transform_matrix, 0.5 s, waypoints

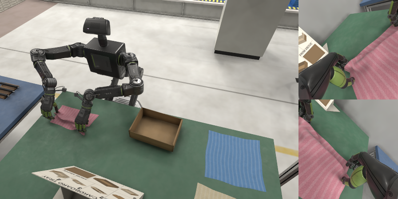R 586 -107 24, 2 0 -100, 99 14 2, 36, tips 15 21 124, 21 72 125, 4 72 125, -13 73 121, -28 75 109. L 597 133 23, 1 0 -100, -99 16 -1, 36, tips 15 -21 125, 21 -73 125, 4 -73 125, -13 -73 122, -28 -74 109. Base. Camera 1098 788 1014, -63 -25 -73, -35 94 -2
right matrix: -0.143 0.989 0.018 0.586 0.990 0.144 -0.002 -0.107 -0.005 0.018 -1.000 0.024; gripper: 0.036; thumb: 0.015 0.021 0.124; index: 0.021 0.072 0.125; middle: 0.004 0.072 0.125; ring: -0.013 0.073 0.121; little: -0.028 0.075 0.109
left matrix: -0.157 -0.988 0.013 0.597 -0.988 0.157 0.000 0.133 -0.002 -0.013 -1.000 0.023; gripper: 0.036; thumb: 0.015 -0.021 0.125; index: 0.021 -0.073 0.125; middle: 0.004 -0.073 0.125; ring: -0.013 -0.073 0.122; little: -0.028 -0.074 0.109
base: 0.000 0.000 0.000

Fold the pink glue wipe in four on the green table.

right matrix: -0.146 0.989 0.023 0.585 0.989 0.146 0.001 -0.108 -0.003 0.023 -1.000 0.058; thumb: 0.015 0.020 0.124; index: 0.021 0.073 0.125; middle: 0.004 0.073 0.125; ring: -0.013 0.073 0.122
left matrix: -0.158 -0.987 0.019 0.596 -0.987 0.159 0.000 0.134 -0.003 -0.019 -1.000 0.054; thumb: 0.015 -0.021 0.124
base: 0.000 -0.001 0.000
